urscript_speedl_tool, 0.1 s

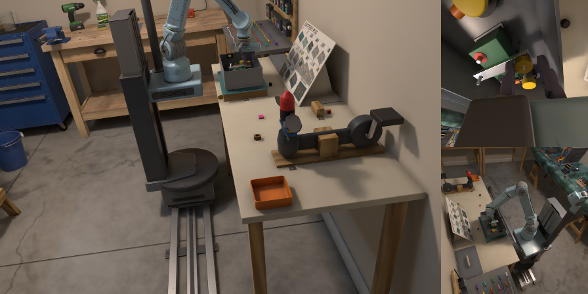R 62 587 1736, 0 100 0, 99 0 -17, 33. Base. Camera 1539, -6 52 85, 99 11 0

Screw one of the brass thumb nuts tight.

speedl(in_tool([0.000, 0.000, 0.000, -0.01, 0.00, -0.03]), a=5)
rq_move(255)
set_base([0.000, 0.000, 0.00])
